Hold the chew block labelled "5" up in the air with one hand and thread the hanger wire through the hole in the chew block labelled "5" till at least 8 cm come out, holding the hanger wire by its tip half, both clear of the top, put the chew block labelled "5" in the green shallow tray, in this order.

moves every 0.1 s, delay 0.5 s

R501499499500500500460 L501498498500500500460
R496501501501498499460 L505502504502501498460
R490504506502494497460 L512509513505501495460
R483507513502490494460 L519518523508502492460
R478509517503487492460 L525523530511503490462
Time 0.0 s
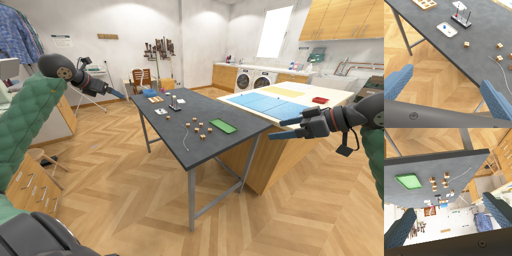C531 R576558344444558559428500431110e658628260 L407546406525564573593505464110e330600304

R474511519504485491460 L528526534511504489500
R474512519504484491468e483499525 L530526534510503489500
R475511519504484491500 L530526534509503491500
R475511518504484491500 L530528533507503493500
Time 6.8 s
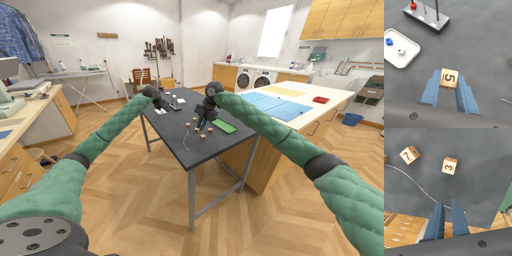C531 R512592399473596502574522436013e616585322 L459592467531574560579516440024e368607349

R483510519502487492500 L502488489503516508500
R484509517502488492500 L502488490502515507500
R486507515502489493500 L501490492502513506500
R490505510501492495500 L501492494502509505500
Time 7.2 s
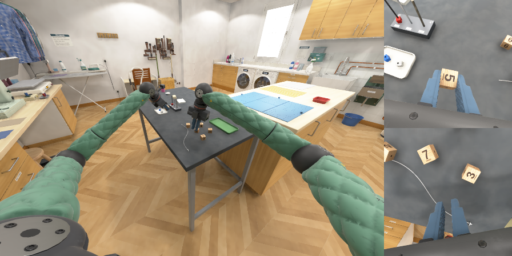C531 R505599408484599500587513453013e604578328 L460587463536575555559527424024e365602349

R494503506501495497500 L501495495501506503500
hold
L501497498
hold
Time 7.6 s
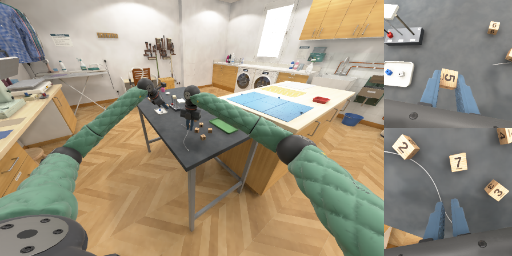C531 R498604416496600499595503470013e592572333 L461583459539577550538536415024e363598349

R500498499
R500500499e491506501
R500505499500501500500e490509501
R500511499500503500500
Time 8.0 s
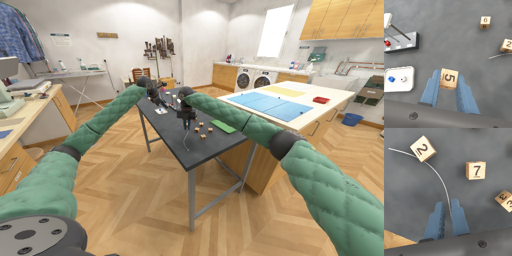C531 R496605419500600500597500476013e589571334 L461582458540578548530538412024e363597349

R500514500
R500515499
R500511498
R501507498
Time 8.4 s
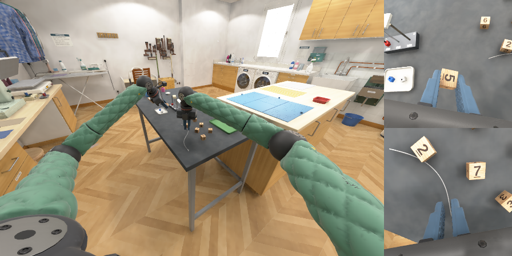C531 R496606419500600500597500476013e588572334 L461582458540578548530538412024e363597350

R501505499
R500504499
R500502499
R500500499500500500488
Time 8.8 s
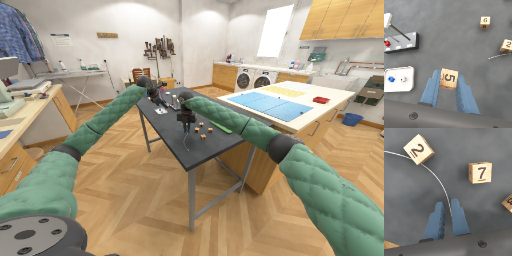C531 R496612419500600500596500474013e588576333 L461582458540578548530538412024e363597349

hold
hold
hold
L501497498501501501500
